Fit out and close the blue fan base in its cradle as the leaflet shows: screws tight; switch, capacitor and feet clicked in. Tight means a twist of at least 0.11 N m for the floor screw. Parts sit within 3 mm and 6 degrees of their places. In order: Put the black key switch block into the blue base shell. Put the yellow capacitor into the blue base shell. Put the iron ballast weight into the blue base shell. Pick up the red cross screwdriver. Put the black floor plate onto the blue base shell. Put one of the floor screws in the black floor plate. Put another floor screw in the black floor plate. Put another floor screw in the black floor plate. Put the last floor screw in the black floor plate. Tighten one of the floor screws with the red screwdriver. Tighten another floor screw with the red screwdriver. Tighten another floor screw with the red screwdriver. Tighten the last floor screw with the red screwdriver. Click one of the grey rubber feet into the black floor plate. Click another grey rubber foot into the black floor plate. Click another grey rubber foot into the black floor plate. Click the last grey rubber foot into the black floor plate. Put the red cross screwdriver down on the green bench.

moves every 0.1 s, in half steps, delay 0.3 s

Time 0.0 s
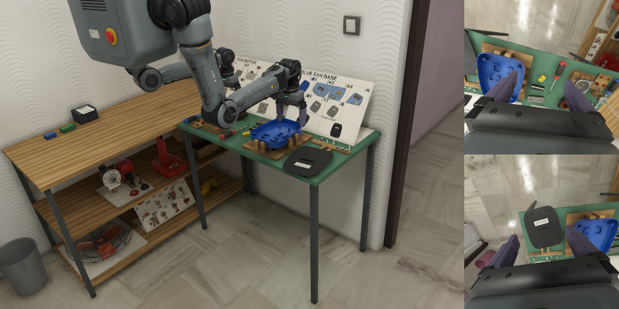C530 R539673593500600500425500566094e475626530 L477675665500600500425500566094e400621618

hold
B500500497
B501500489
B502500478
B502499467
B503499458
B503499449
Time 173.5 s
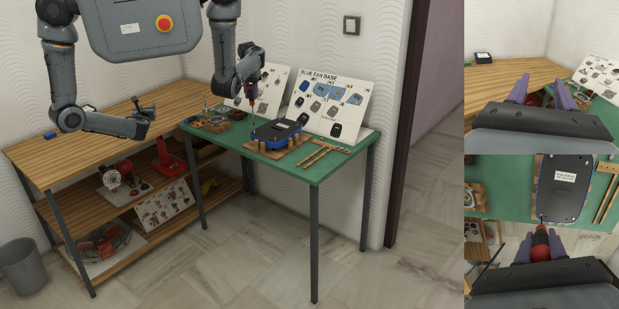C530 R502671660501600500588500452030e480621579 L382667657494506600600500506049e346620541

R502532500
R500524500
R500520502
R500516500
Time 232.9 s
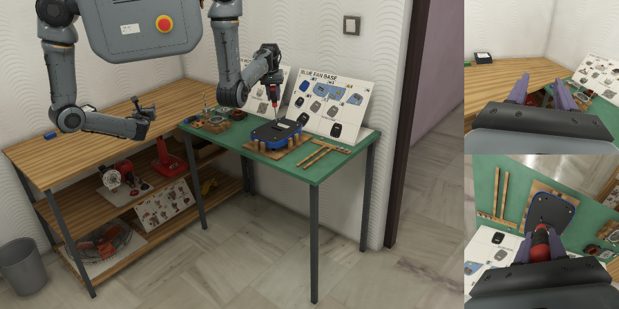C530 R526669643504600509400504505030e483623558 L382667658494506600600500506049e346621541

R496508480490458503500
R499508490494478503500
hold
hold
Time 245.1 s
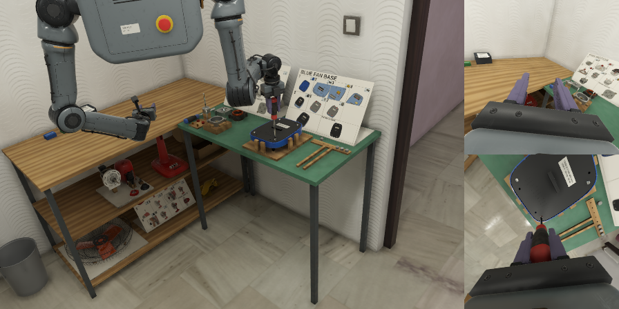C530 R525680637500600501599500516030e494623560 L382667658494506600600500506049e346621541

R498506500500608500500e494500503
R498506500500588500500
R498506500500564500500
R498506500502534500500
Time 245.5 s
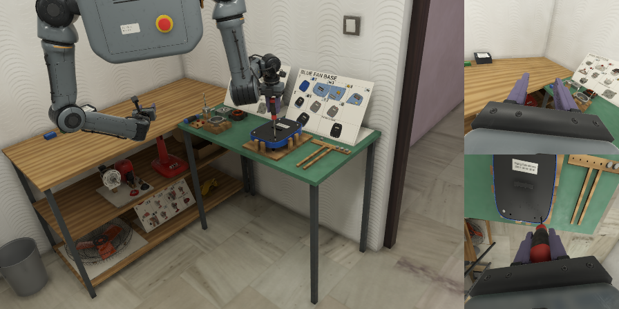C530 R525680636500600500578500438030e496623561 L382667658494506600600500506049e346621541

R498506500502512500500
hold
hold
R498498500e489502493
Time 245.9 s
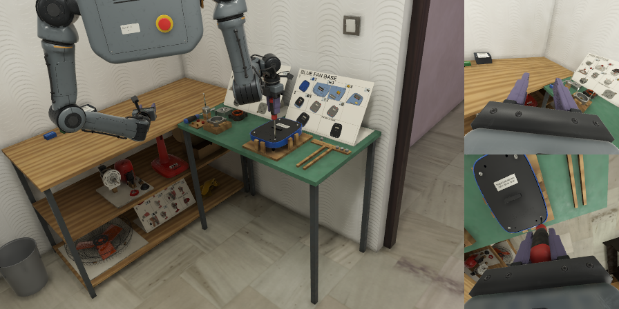C530 R525680636500600500557500418030e498622563 L382667658494506600600500506049e346621541

R496492500502496500500e495500485
R498490500500478500500e497500488
R500494500500452500500e493500491
R500498500500424500500
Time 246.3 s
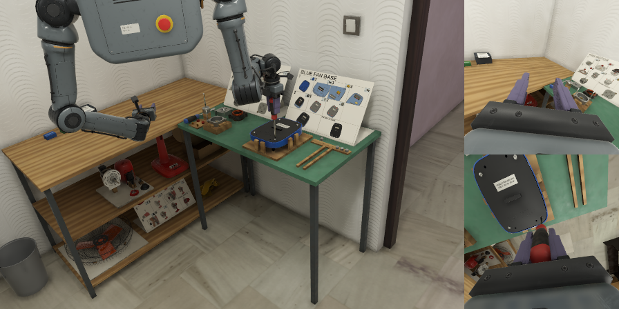C530 R525680636500600500558500418030e498623561 L382667657494506600600500506049e346621541

R498500500500402500500
R500500500500392500500
R500500500500390500500
R500500500502390500500
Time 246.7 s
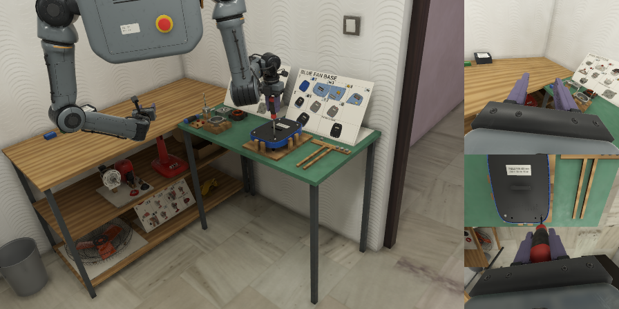C530 R525679636500600500591500460030e495623559 L382667658494506600600500506049e346621541

R500500500502390500500
R500500500500390500500
R502500500500392500500
R500500500500392500500
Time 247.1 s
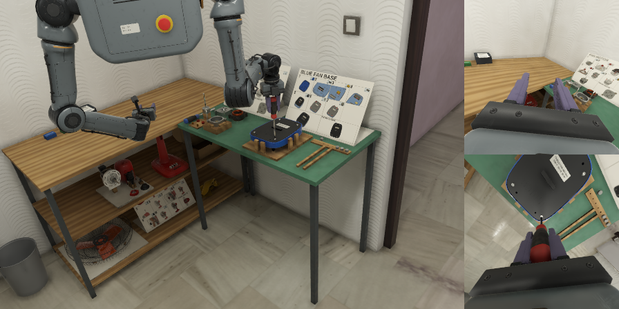C530 R525679636500600501595500531030e491623557 L382667658494506600600500506049e346621541

R500498500500390500500
R500498500500390500500
R500500500500390500500
R500500500500390500500
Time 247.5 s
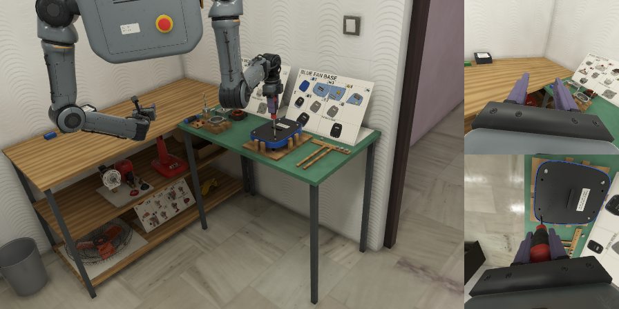C530 R525679636500600500530500595030e486623555 L382667657494506600600500506049e346621541

R500500500500392500500
R500500500500392500500
R500500500500390500500
R500500500500390500500
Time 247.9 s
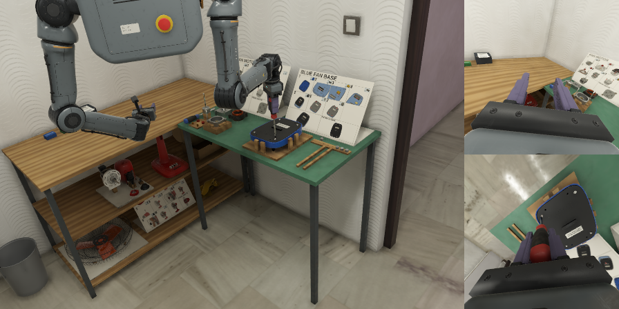C530 R525679636500600500459500591030e484622556 L382667657494506600600500506049e346621541

R500500500498390500500
R500500500498392500500e491500525
R502498502500392500500
R500498500500390502500
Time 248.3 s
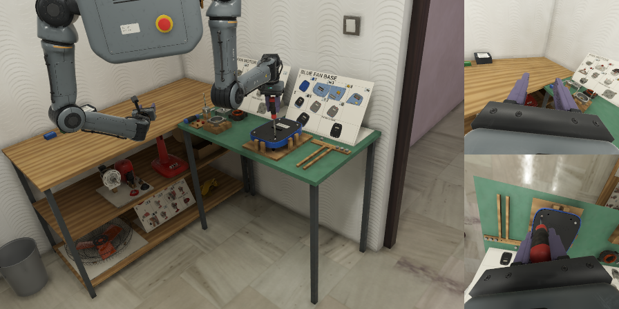C530 R525679636500600500402500520030e481623558 L382667657494506600600500506049e346621541

R500500498498390500500
R500500500500390500500
R502500500500390500500
R500500502500392500500
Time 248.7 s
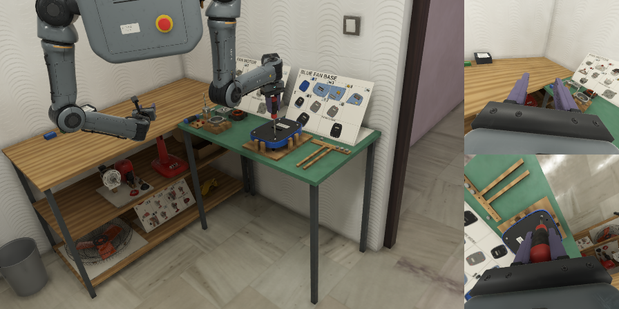C530 R525679636500600500414500450030e479623563 L382667657494506600600500506049e346621541

R500500500500392500500
R500498500500390500500e494500521
R500500500498394500500e497500510
R500500500498414500500e500500504
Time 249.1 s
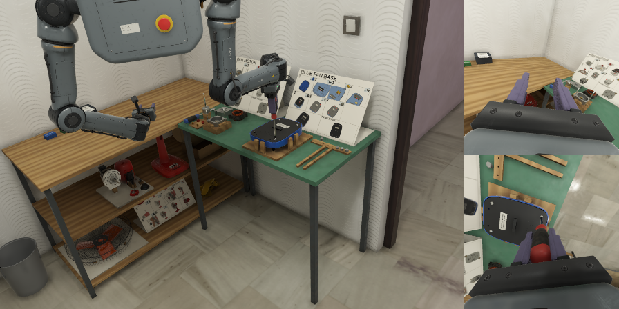C530 R525679636501600500490500401030e479622569 L382667657494506600600500506049e346621541

R500500500500438500500
R500500500500466500500e498500500
hold
hold
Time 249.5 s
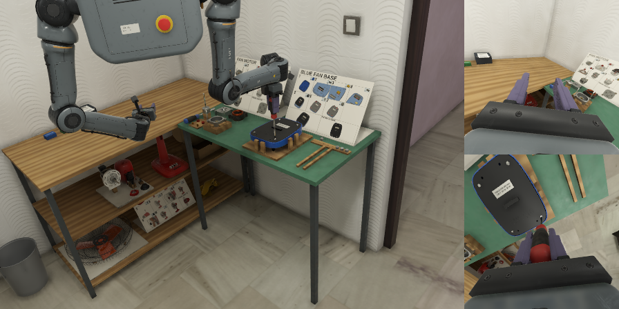C530 R525679636501600500549500413030e479622570 L382667658494506600600500506049e346621541

hold
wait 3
R502500500
hold
R502506500
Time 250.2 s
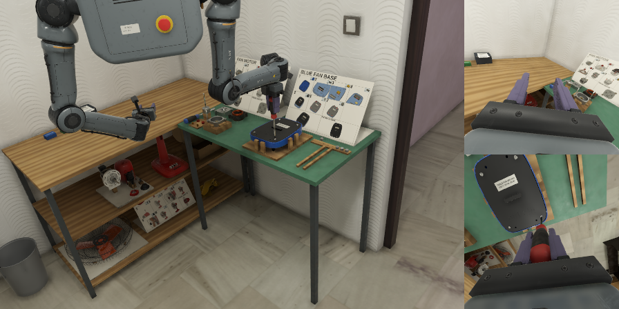C530 R525679636501600500557500418030e479623570 L382667657494506600600500506049e346621541

R502514500500504500500
R500510500502524500500
R498506500500548500500
R496506500500576500500
R496506500502600500500
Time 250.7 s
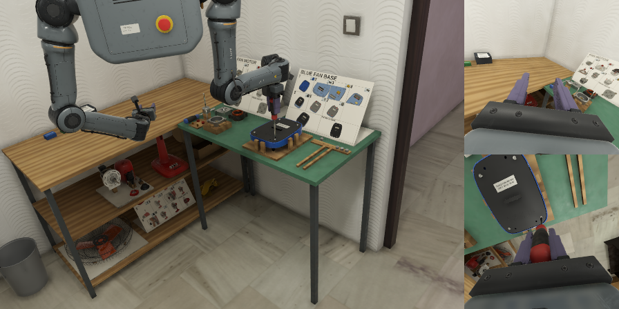C530 R525680636500600500550500413030e480623569 L382667658494506600600500506049e346621541

R496506500502608500500
R496506500502610500500
R496506502502612500500
R498506502502612500500
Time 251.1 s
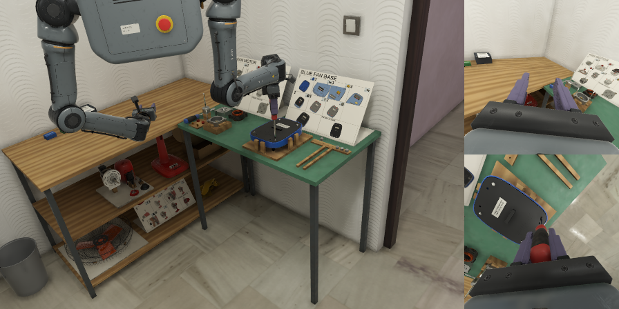C530 R525680636500600499485499401030e480623564 L382667657494506600600500506049e346621541

R498506502502612498500
R498506502502612498500
R500506500504612498500
R500506500504610498500
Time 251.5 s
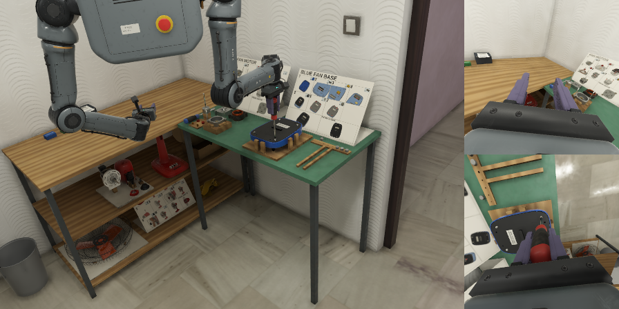C530 R525680636500600498422499437030e481623561 L382667658494506600600500506049e346621541

R500506502502610498500
R502506502502612498500
R500506500502612498500
R500506500502612498500
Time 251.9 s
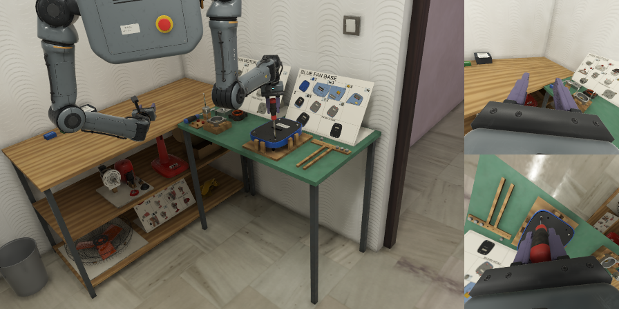C530 R524680636499600499403499525030e482623557 L382667657494506600600500506049e346621541

R500506500500612498500
R502506500500612498500
R500506498500612498500
R500506498500612498500
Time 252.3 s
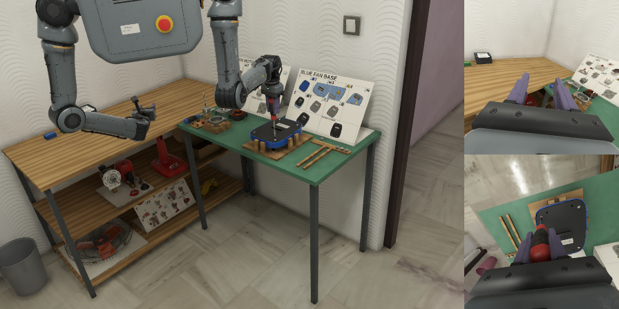C530 R524680637499600500455500589030e485623556 L382667658494506600600500506049e346621541

R500506498500610498500
R500506498498610500500
R500506498498612500500
R498506498498612500500
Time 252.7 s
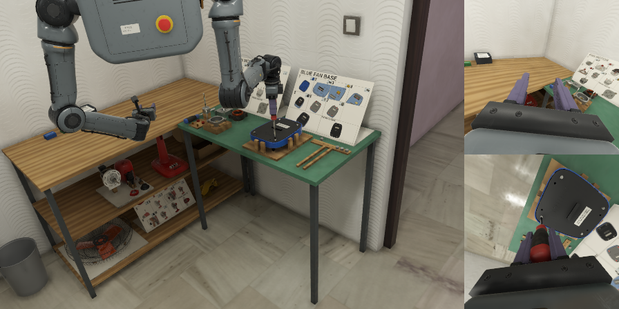C530 R524681637500600501536500593030e488623557 L382667658494506600600500506049e346621541

R498506498500612500500
R498506498500612500500
R498506498500612500500e508498517
R498506498500612500500e501498510
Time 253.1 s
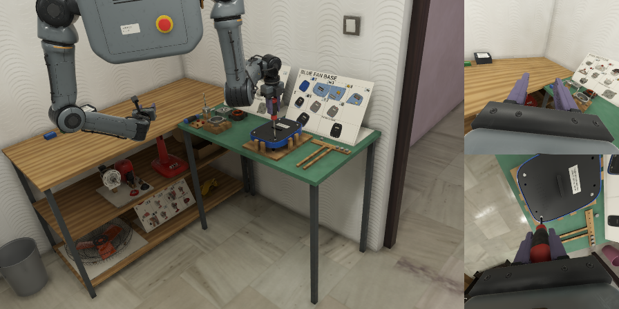C530 R525681637500600501589500546030e491623559 L382667658494506600600500506049e346621541

R498506498500612502500e497500506
R498506500500606502500e496502504
R496506500500588500500
R496506500500564500500e495500506
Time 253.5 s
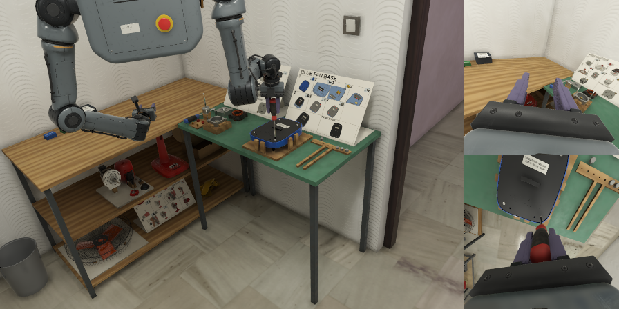C530 R525681637500600501589500455030e495623562 L382667658494506600600500506049e346621541

R496506500500534502500
R496506500500512500500
hold
hold
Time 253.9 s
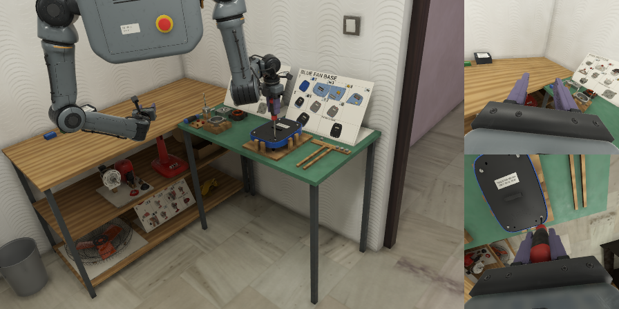C530 R525681636500600500558500419030e496623562 L382667658494506600600500506049e346621541

R496498500
R496492500502496502500
R498490500502478502500
R500494500500452500500
R500498500500422500500
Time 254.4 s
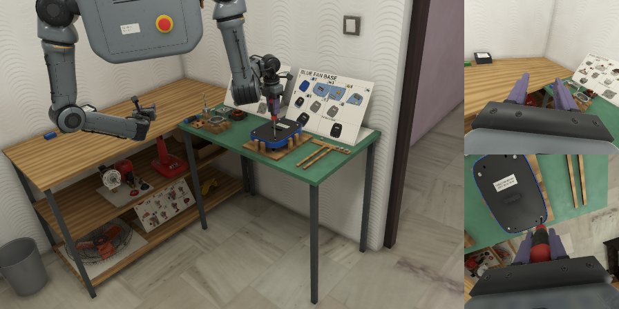C530 R525681636501600500557499418030e497623562 L382667658494506600600500506049e346621541

R500500500500402500500
R500500500500394500500
R500500500500390500500
R500500500502390500500
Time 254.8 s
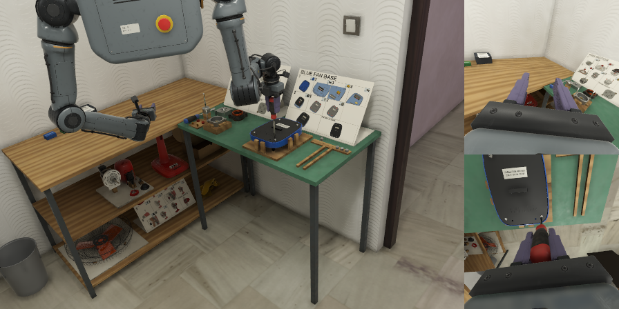C530 R525679636500600500587500451030e495623559 L382667658494506600600500506049e346621541

R500500500502390500500
R500500500500390500500
R500500500500392500500
R500500500500392500500
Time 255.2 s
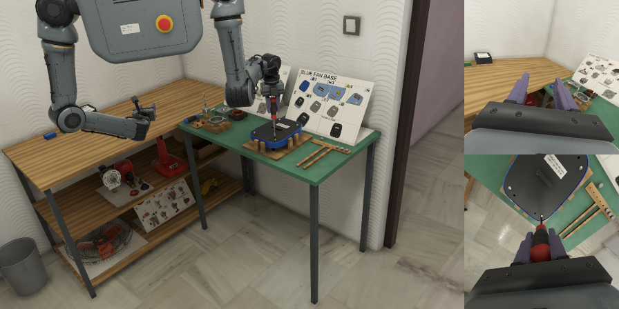C530 R525680636500600500595500531030e489623557 L382667658494506600600500506049e346621541

R500500500500390500500
R500498500500390500500
R500498500500390500500
R500500500500390500500
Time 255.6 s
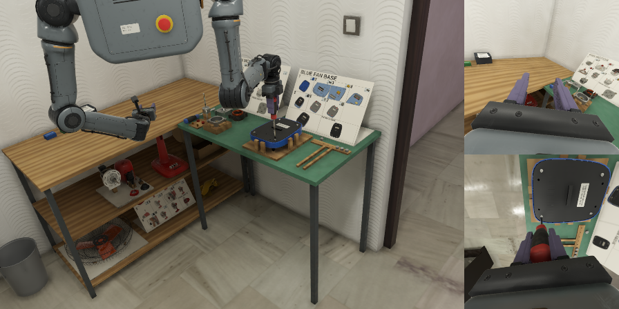C530 R524680636500600500550500587030e487623556 L382667657494506600600500506049e346621541

R500500500500392502500
R500500500500392502500
R500500502500390500500
R500500500500390500500
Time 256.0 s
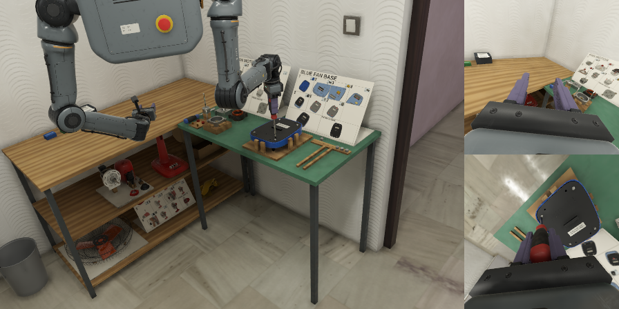C530 R524680636500600500459500591030e483623556 L382667657494506600600500506049e346621541

R502500500500392500500
R500500500500392500500
R500498500500390500500
R500498500500390500500e493500525
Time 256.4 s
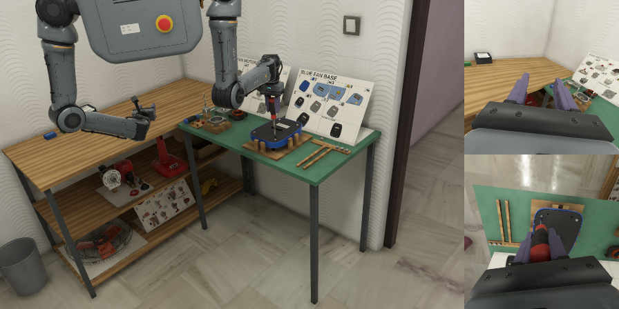C530 R524680636500600500405500530030e481623558 L382667657494506600600500506049e346621541

R500500500500390500500
R500500500500392500500
R500500500500392500500
R500500500500390500500
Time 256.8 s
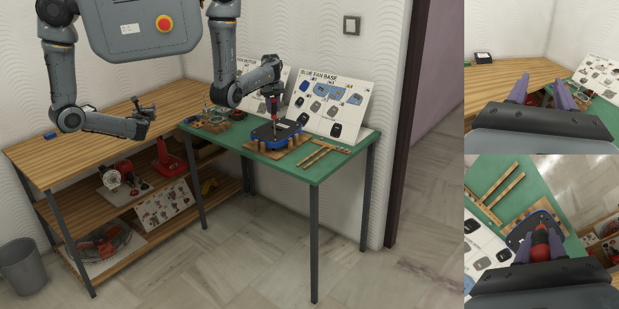C530 R525679636500600500414500449030e480623563 L382667657494506600600500506049e346621541

R502500500498390500500
R500500500498390500500e498500524
R500498502500394500500e497500512
R500500500500414500500e498500502
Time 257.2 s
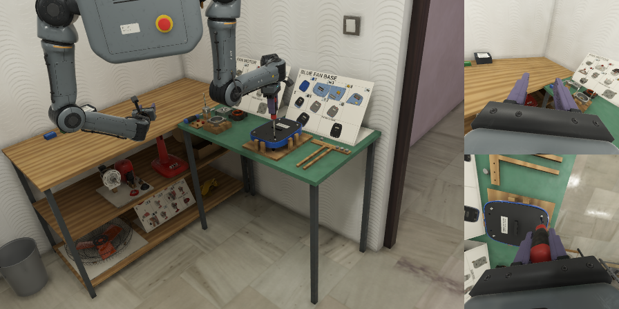C530 R525680636500600500480500402030e480623568 L382667657494506600600500506049e346621541

R500500500500440500500
R500500500500468500500
hold
R500500500500498500500
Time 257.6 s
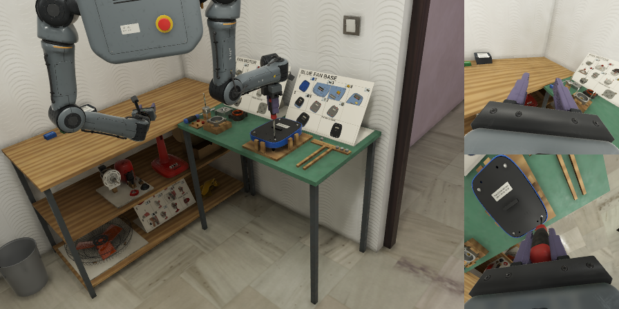C530 R525680636501600500549500413030e479623570 L382667658494506600600500506049e346621541

hold
hold
hold
hold
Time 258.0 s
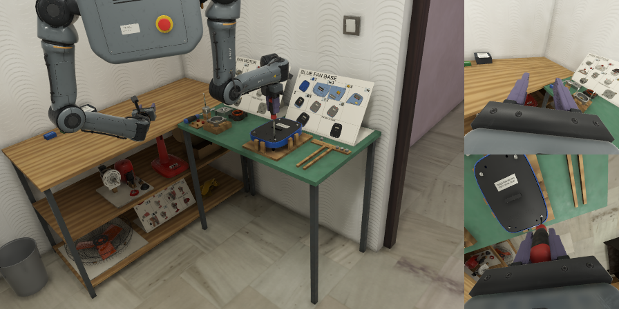C530 R524680636501600500557500418030e479623570 L382667657494506600600500506049e346621541

hold
R502498498
R504500498
R504508500
R502514500500504500500
R500510498500524500500
R498506500500550500500
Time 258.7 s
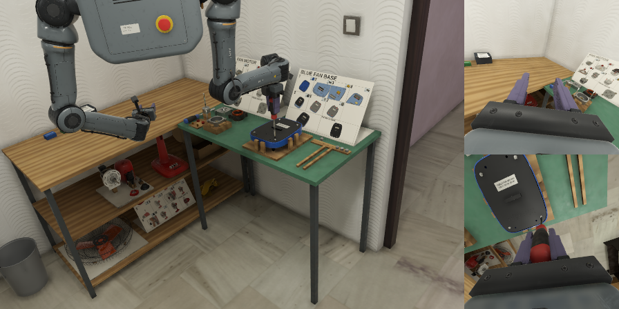C530 R525680636501600500557500418030e480623570 L382667658494506600600500506049e346621541

R498506500500578500500
R496506500502600500500
R496506500502610500500
R496506500502612500500
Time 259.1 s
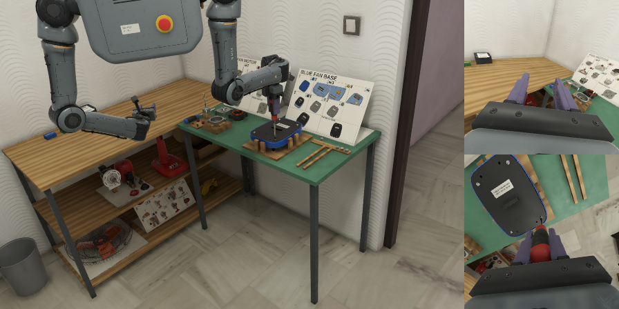C530 R525681636501600500540499409030e481623568 L382667658494506600600500506049e346621541

R496506502502614500500
R498506502502614500500
R498506502502612500500
R500506500504612498500
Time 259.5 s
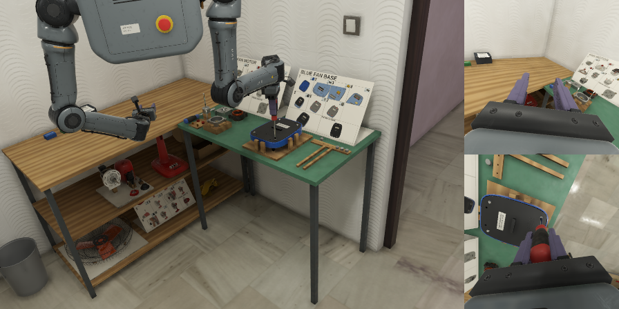C530 R525681636501600499454499411030e481623562 L382667658494506600600500506049e346621541

R500506500502612498500
R500506502502614498500
R502506500502612498500
R502506500502608498500
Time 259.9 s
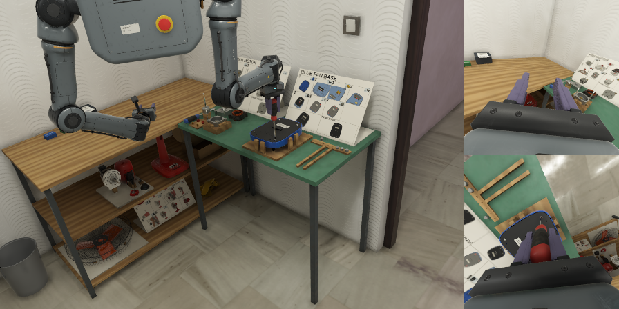C530 R524681636500600499406499466030e481623559 L382667658494506600600500506049e346621541

R502506500502590498500
R500506500500568498500
R500506498500556498500
R500506498500550498500
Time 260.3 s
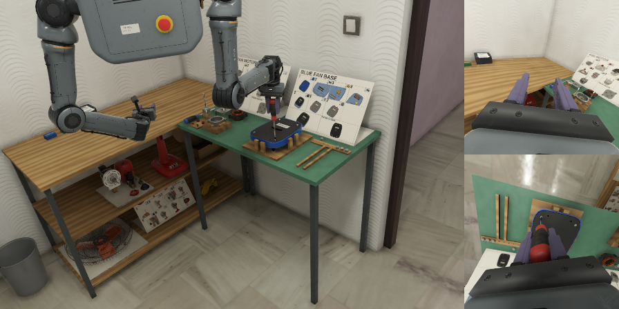C530 R524681636499600499416499554030e483623557 L382667658494506600600500506049e346621541

R500506498500548498500
R502506498500542498500
R502506498500526498500
R502506498500510498500
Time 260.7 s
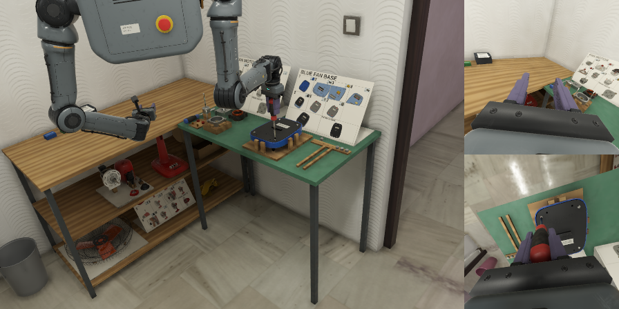C530 R524681637499600500444500583030e484623556 L382667658494506600600500506049e346621541

hold
hold
R500506498500520498500
R500506498500540498500
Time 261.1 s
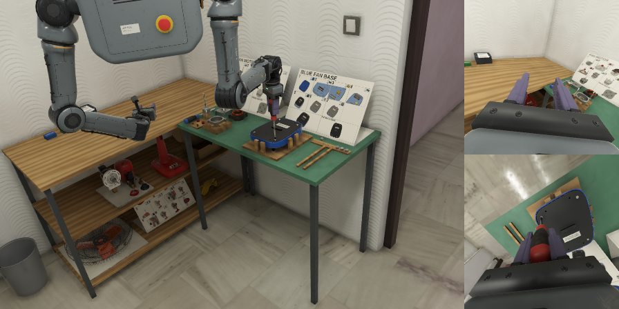C530 R524681637499600500458499591030e484623556 L382667658494506600600500506049e346621541

R500506498498546498500
R502506498498546498500
R500506498500546498500
R500506496500546498500
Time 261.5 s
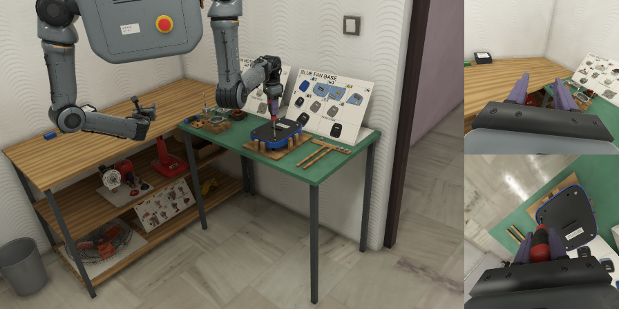C530 R524681637499600500476499597030e485623556 L382667658494506600600500506049e346621541

R500506498498546498500
R502506498498548500500
R502506496500548500500
R500506496500546498500
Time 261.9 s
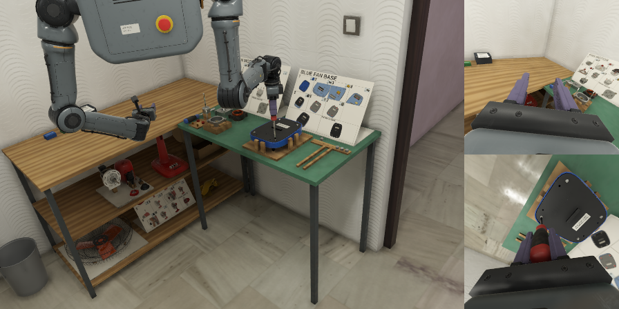C530 R524681637499600501510499599030e486623556 L382667658494506600600500506049e346621541

R498506496498546498500
R500506498498548500500
R500506496498548500500
R498500498500494500500
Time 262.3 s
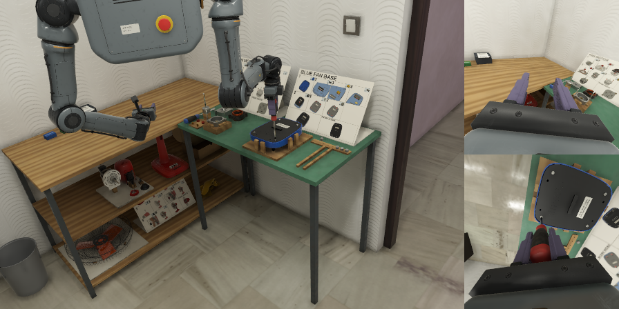C530 R524681637500600501543499590030e488623557 L382667658494506600600500506049e346621541

R498500498
hold
hold
hold
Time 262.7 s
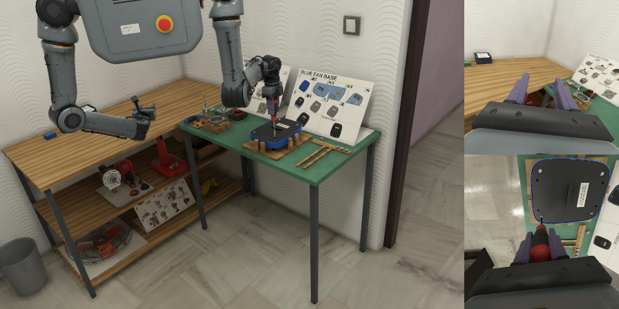C530 R525681636500600502552499585030e487623557 L382667658494506600600500506049e346621541

R500504500500512500500
R500506500500524500500
R500506500500526500500
R498506498500526500500
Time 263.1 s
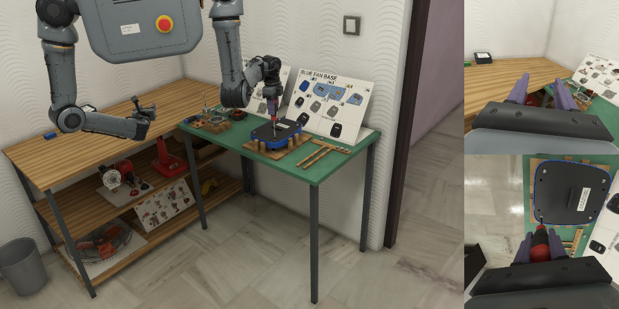C530 R524681636500600501553499585030e488623557 L382667658494506600600500506049e346621541

R500506498500520500500
hold
hold
hold
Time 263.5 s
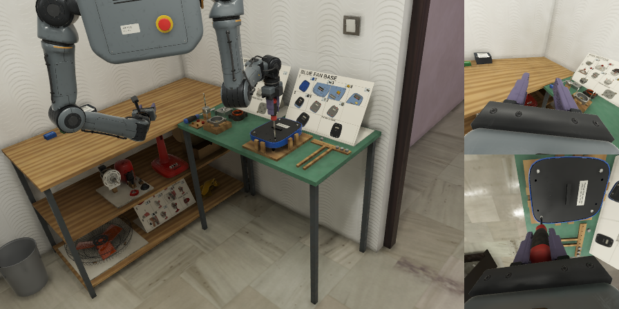C530 R525681637500600501566499575030e489623558 L382667658494506600600500506049e346621541

R498504498500492500500
R498502498500482500500
R498494498500484500500
R498486498
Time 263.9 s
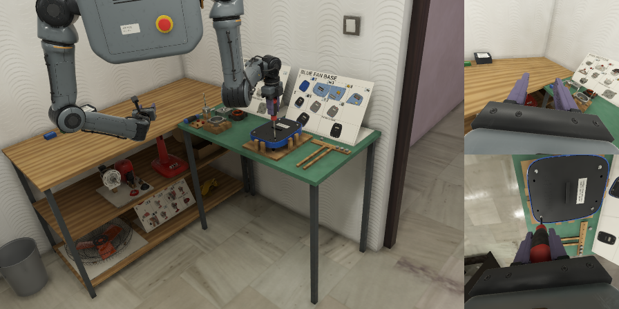C530 R525681637500600501565499576030e489623558 L382667658494506600600500506049e346621541

R500488500
hold
hold
hold
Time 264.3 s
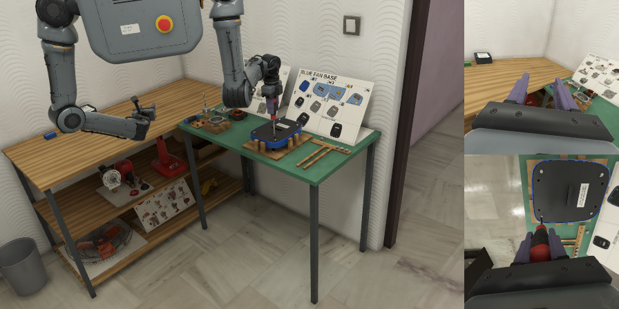C530 R524679636500600501559499581030e490623557 L382667657494506600600500506049e346621541

R500472500 L527500491500508500500
R492448501 L556500481500516500500
R467448507500498500500 L583500474500520500500
R432462515500496502500 L595498471500524500500
R409474521500494500500 L600498468500528500500
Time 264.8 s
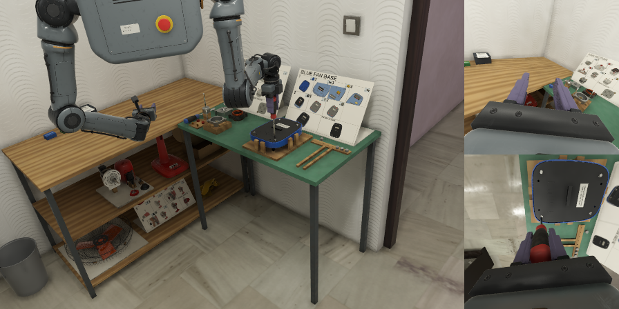C530 R524675637500600501559499581030e494622555 L386667656498506600600500502049e346621541

R401484522500494500500 L602500466500530500500
R400490520500494502500 L604500466500528500500
R401490522500494502500 L604498466500528500500
R401488524500494502500 L600498466500528500500
